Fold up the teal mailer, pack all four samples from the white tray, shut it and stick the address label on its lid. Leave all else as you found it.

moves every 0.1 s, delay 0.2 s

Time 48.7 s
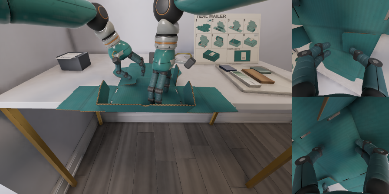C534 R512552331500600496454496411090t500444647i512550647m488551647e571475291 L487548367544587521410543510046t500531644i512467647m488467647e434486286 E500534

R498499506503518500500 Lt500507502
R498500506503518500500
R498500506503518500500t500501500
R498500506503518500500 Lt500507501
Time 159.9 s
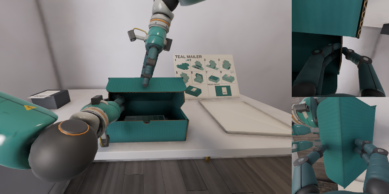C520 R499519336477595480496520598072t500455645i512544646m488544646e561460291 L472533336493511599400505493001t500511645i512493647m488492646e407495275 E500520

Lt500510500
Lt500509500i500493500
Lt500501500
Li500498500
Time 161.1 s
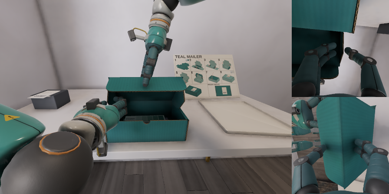C520 R499518336477595480496519598072t500455645i512544646m488544646e561460291 L473532327491511599401505491020t500519645i512482646m488482646e408499274 E500520

L468498485492508499500
L465498491491509499500e450465478
L477499495494506499500
hold
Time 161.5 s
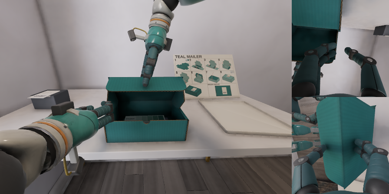C520 R499518336477595480496519598072t500455645i512544646m488544647e561460291 L465531317499519598400505498020t500519645i512482646m488482646e397493270 E500520

Rm500498500
L500500501500500500500
hold
hold
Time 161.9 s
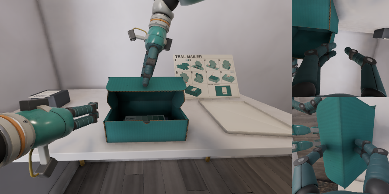C520 R499518336477595480496519598073t500455645i512544646m488545647e561460291 L460531315504524597400506503020t500519645i512482646m488482646e389487265 E500520

R501504499506500500500t500505500i500496500m500500499e512493499 L493498502498500498500
R501507499512499500500t500512500i500488500 L486496504496500495500
R502508498515499500500t500500501i500488500m500501500 L484494505496500494500
R501509498515499500500t500504500i500498500m500494500 L484495505495500494500
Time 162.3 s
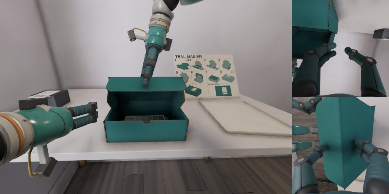C520 R499519335477596484496516599072t500455645i512543647m488544647e563458290 L458531315504525597400507503020t500519645i512482646m488482646e387486264 E500520

R501509499515499501500m500495500 L483495506495500494500
R501508500515500501500t500507499i500500499m500492500 L483495505496500495500
R501507499515500500500t500507500i500497500m500494500 L484496505496500495500
R501507499515500500500t500506500i500496500m500494500 L484496505495500494500
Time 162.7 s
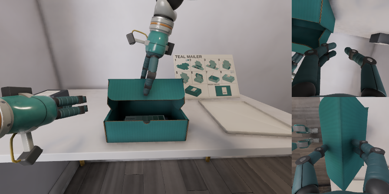C520 R500523335476597505494493600062t500460645i512537647m488541646e574455289 L451528318507531595401516502020t500519645i512482646m488482646e380478258 E500520

R501508500515500500500t500505500i500496500m500494500 L483496505495500494500
R501509499515500500500t500504500i500495500m500493500 L484495505496499494500
R501512497514500500500t500504499i500495499m500494499e507496498 L489496505497496490500e495490492
R501515494513500501500t500505499i500495499m500494499e505500499 L495497505498493487500
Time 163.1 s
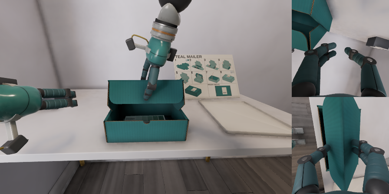C520 R500525335475593527494471596052t500466645i512534646m488537647e579453287 L444527320510536593403525501020t500519645i512482646m488482646e374471250 E500520

R502517493513501501500 L497498506498491485500
R502516493513501500500i500497500 L497497506498491485500
R501515494t500504500 L497499504498491485500
R501513495500500500500m500495500 L497498504499491485500
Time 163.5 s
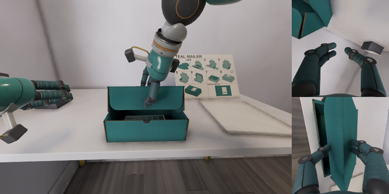C520 R500530332473585545495452588047t500468645i512531646m488534646e582453287 L441525322508537592410542491020t500519645i512482646m488482646e372468248 E500520

R501510496494500500500 L497498505498491485500
R501507497489501499500i500497500 L497497505498491485500
R501505498486501499500 L497497505498491485500
R501505498485500499500e494497501 L497498505499491485500
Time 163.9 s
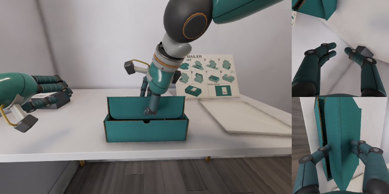C520 R500535330472584547495450586047t500469645i512531646m488534646e583456287 L439524324505538592424561479020t500519645i512482646m488482646e372470248 E500520

R501504499485500499500e493499501 L497498505499491485500
R500504499485500500500e494503502 L497498505498491485500
R500504498485500500500m500495499 L497498504498491485500
R500505498486500499500 L498498504498491485500
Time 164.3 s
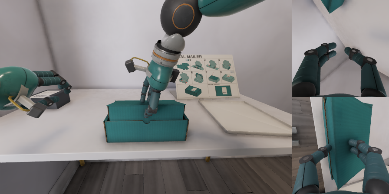C520 R500537328474592530494468594045t500470645i512529646m488534647e580455288 L438523326501539592444576468020t500519645i512482646m488482646e372471247 E500520

R500504499486500499500t500502500i500499500m500493500 L498497505498491485500
R499505499485500500500t500501500m500495500 L497498505498491485500e501499502
R499507499486500500500t500499500i500501500 L497498504499491485500e501498501
R499509499487500500500t500496501i500503501m500498500 L496497505499491485500
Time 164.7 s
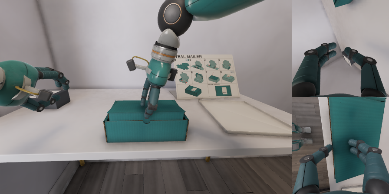C520 R500538328476596511494487599042t500472645i512528646m488534646e578458289 L436522328498542591468586460020t500519645i512482646m488482646e372472248 E500520

R500509499488500500500 L496497505498491485500
R500511499491500500500 L498499503498493488500
Ri500501500
R500500500500500500500t500499500 L500500500500500500500
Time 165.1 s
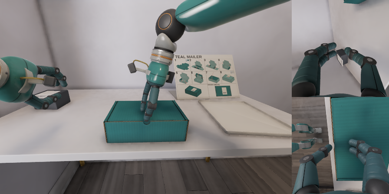C520 R500541327476597493494506600044t500469645i512530647m488531646e573464290 L435522330496544590494589455020t500519645i512482646m488482646e372472248 E500520

hold
hold
Rm500501501
hold
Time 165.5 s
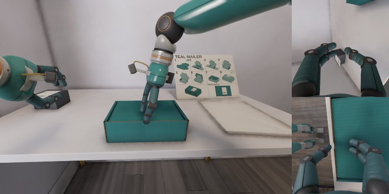C520 R500541327476597492494507600045t500468646i512531647m488530646e572465290 L434521330495545589499589455020t500519645i512482646m488482646e372472248 E500520

hold
R500504500498500500500 L500501501500499499500
R499508499497500500500m500502501 L500501501500498497500
R499509498497500500500 L500501501499498497500
hold
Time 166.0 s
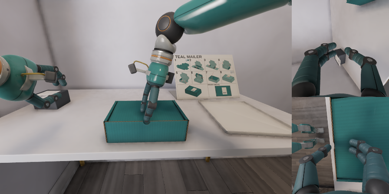C520 R500541328476597491494508600045t500468646i512531647m488530646e572465290 L434521330495545589499589455020t500519645i512482646m488482646e372472248 E500520

Rm500503502
hold
Rm500504503
L499499501
R500505497t500505500i500495500m500498502
